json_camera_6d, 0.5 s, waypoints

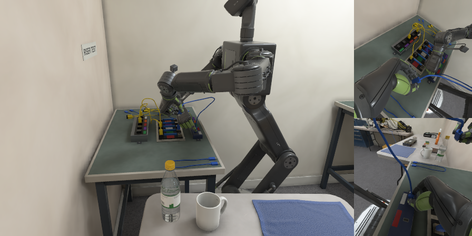R 97 62 1279, 53 81 25, 0 30 -95, 0, tips 16 39 124, 17 56 124, 7 45 63, -10 43 56, -22 42 51. L 7 -32 1082, 61 49 63, 77 -17 -61, 12, tips 14 -31 125, 24 -57 126, 6 -59 125, -10 -43 56, -22 -42 51. Base. Camera 553, -1 -94 -35
{"right": {"position": [0.097, 0.062, 1.279], "rotation": [0.848, -0.506, -0.158, 0.000, 0.297, -0.955], "gripper": 0.000, "thumb": [0.016, 0.039, 0.124], "index": [0.017, 0.056, 0.124], "middle": [0.007, 0.045, 0.063], "ring": [-0.010, 0.043, 0.056], "little": [-0.022, 0.042, 0.051]}, "left": {"position": [0.007, -0.032, 1.082], "rotation": [0.192, -0.856, 0.480, 0.772, -0.171, -0.612], "gripper": 0.012, "thumb": [0.014, -0.031, 0.125], "index": [0.024, -0.057, 0.126], "middle": [0.006, -0.059, 0.125], "ring": [-0.010, -0.043, 0.056], "little": [-0.022, -0.042, 0.051]}, "base": [0.000, 0.000, 0.000]}

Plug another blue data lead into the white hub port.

{"right": {"position": [0.099, 0.074, 1.284], "rotation": [0.847, -0.507, -0.159, 0.000, 0.300, -0.954], "gripper": 0.000, "thumb": [0.019, 0.074, 0.106], "index": [0.023, 0.023, 0.105], "middle": [0.007, 0.045, 0.062], "ring": [-0.010, 0.043, 0.056], "little": [-0.021, 0.042, 0.051]}, "left": {"position": [0.007, -0.032, 1.081], "rotation": [0.191, -0.856, 0.479, 0.772, -0.170, -0.612], "gripper": 0.000, "thumb": [0.017, -0.046, 0.120], "index": [0.022, -0.048, 0.122], "middle": [0.006, -0.053, 0.123], "ring": [-0.011, -0.042, 0.056], "little": [-0.022, -0.042, 0.051]}, "base": [0.000, 0.000, 0.000]}
